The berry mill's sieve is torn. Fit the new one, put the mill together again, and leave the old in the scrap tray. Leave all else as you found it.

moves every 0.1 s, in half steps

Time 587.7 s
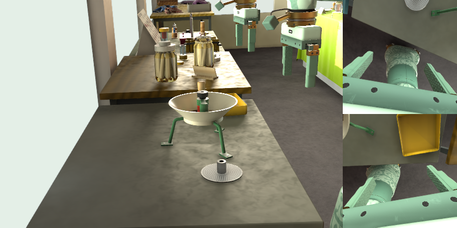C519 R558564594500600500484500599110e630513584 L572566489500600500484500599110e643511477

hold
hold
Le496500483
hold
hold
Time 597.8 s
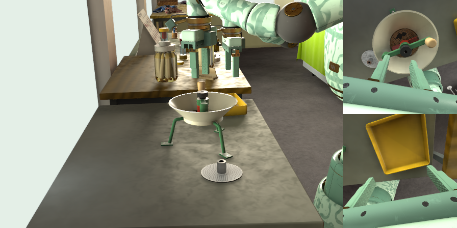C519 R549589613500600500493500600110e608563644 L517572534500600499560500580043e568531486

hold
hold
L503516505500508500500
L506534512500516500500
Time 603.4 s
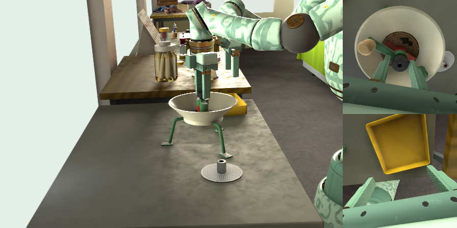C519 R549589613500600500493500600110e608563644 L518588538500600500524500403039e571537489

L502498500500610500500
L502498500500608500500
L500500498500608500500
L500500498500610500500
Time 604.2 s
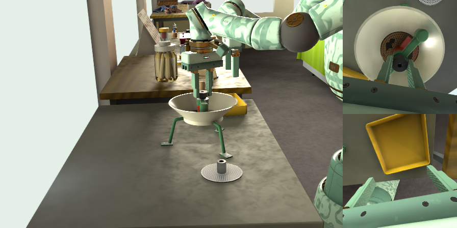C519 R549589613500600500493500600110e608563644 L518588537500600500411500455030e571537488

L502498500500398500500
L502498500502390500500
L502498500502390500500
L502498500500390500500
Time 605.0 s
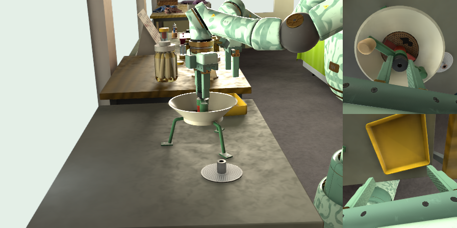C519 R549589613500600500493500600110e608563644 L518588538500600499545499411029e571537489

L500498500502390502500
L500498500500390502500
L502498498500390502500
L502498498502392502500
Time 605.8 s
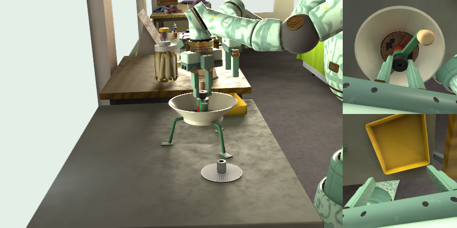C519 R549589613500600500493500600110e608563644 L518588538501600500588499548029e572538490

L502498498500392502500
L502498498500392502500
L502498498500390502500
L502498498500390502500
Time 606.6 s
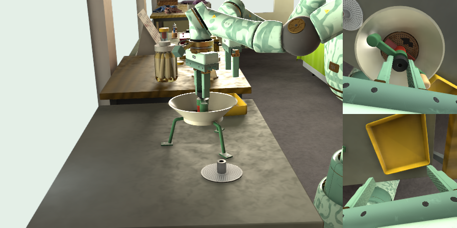C519 R549589613500600500493500600110e608563644 L518588538500600500449500586029e573539491

L502498500500390500500
L502498500500398500500
L502498500500436500500
L502498500500474500500
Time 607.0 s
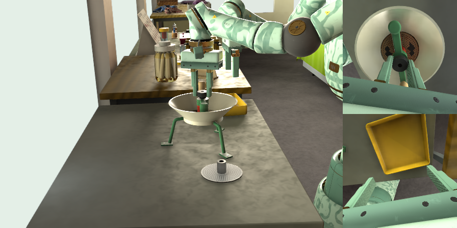C519 R549589613500600500493500600110e608563644 L518588537500600500407500536029e573540491

hold
hold
hold
hold
L502498500498546500510
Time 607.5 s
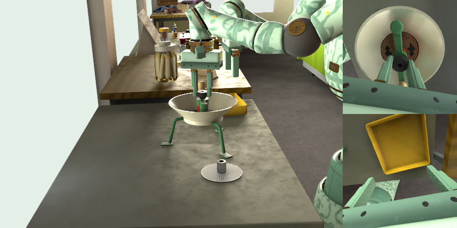C519 R549589613500600500493500600110e608563644 L518588537500600500407500536030e573540491

L502498500498590500500
L502500500500608500500
L500500498500608500500
L500498498500610500500
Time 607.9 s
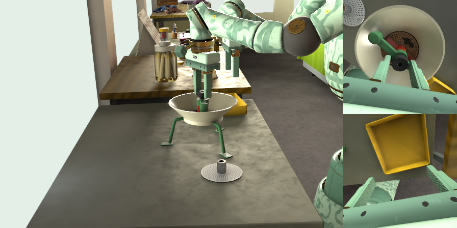C519 R549589613500600500493500600110e608563644 L518588538500600500451500587039e573540491

L500498498498610500500
L500500500498610500500
L500500500500608500500
L502498500500608498500
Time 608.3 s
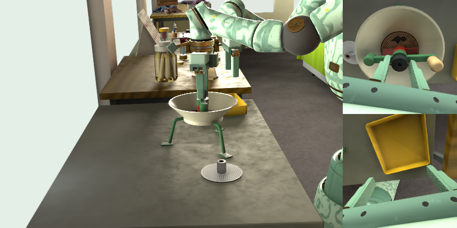C519 R549589613500600500493500600110e608563644 L518588538500600500538500593039e573539490

L502498498500610500500
L500500500500610500500
L500500500498608500500
L502498500498608500500
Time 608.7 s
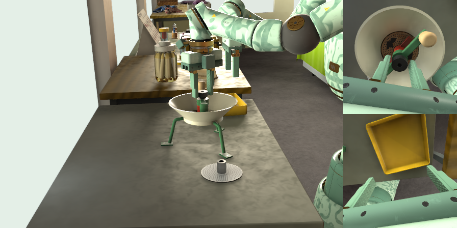C519 R549589613500600500493500600110e608563644 L518588538500600500593500537039e572538490

L502498500500610500500
L500500498500610500500
L500500498500610500500
L500498500500608500500
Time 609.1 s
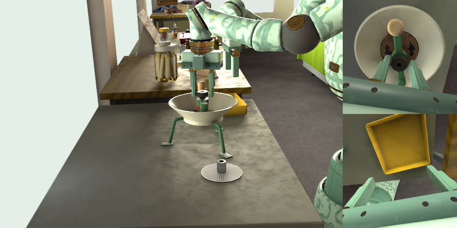C519 R549589613500600500493500600110e608563644 L518588537500600500595500468039e572538489

L500498502500608500500
L502500500498608500500
L502500500498610500500
L500498500500610500500
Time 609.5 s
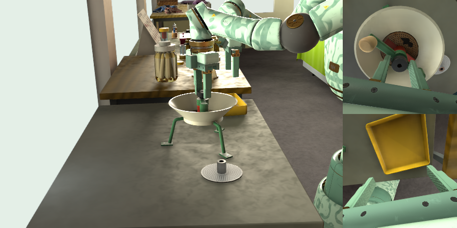C519 R549589613500600500493500600110e608563644 L518588538500600499534499406039e572537489

L500498500500610500500
L500498498500608500500
L502500500500610500500
L502500500500610500500
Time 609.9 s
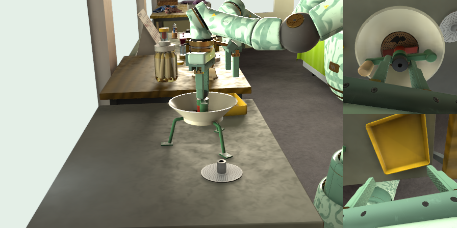C519 R549589613500600500493500600110e608563644 L519588538500600500455500411039e571537489

L500500498500608500500
L500498498500608500500
L500498500498596500461
L500500500500522500500
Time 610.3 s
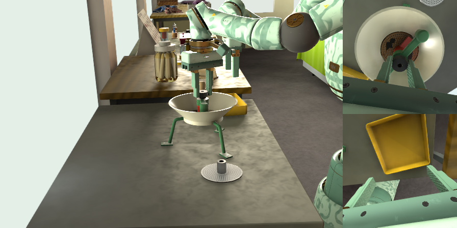C519 R549589613500600500493500600110e608563644 L518588537500600499409499460030e571537488

L502500500500440500500
L502500500500398500500
L502500500500390500500
L502500500502390500500
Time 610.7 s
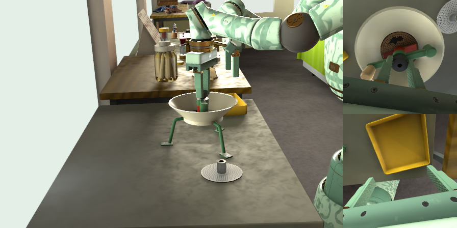C519 R549589613500600500493500600110e608563644 L518588537500600499458500409030e571537489

L500500500502390500500
L500500500500390500500
L500500500500390500500
L500500500500390502500
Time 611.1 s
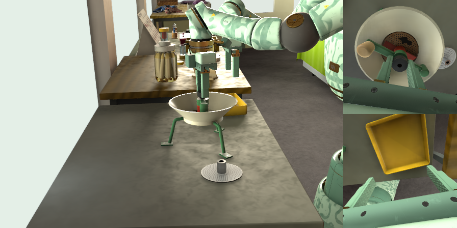C519 R549589613500600500493500600110e608563644 L518588538500600500536499407030e571537489

L500500500500390502500
L500500500502392502500
L500500498500392502500
L500500498500390500500
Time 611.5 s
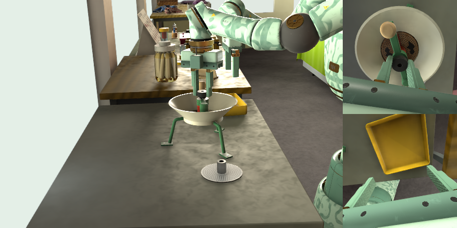C519 R549589613500600500493500600110e608563644 L518588538500600499592499461030e572537490

L500500498502390502500
L502500498500390502500
L502500498500390502500
L502500498500390502500
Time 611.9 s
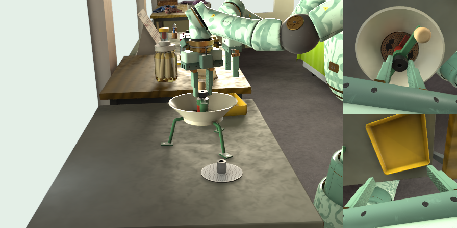C519 R549589613500600500493500600110e608563644 L518588538500600500595500530030e572538490

L502500498500392502500
L502500498500392502500
L502500498500390502500
L502500498500390502500
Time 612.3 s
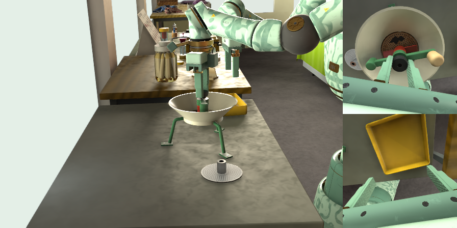C519 R549589613500600500493500600110e608563644 L518588538500600500536500593030e572538490

L502500498500390502500
L504500499500392502500
L504500499500392502500
L504500501500390500500
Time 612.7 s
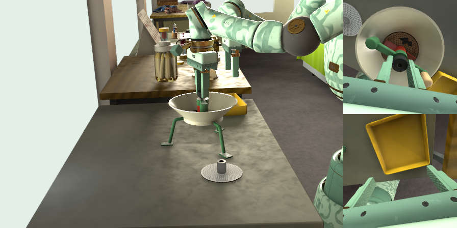C519 R549589613500600500493500600110e608563644 L518588538500600500458500591030e573539491

L504500501500390500500e498500500
L504500501500392500500
L504500501500398500500
L502500500500434500500
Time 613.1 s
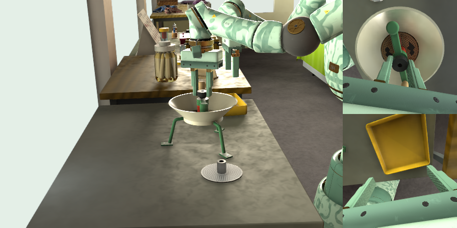C519 R549589613500600500493500600110e608563644 L518588537500600499407500538030e573540491

hold
hold
hold
L502500500500544500510
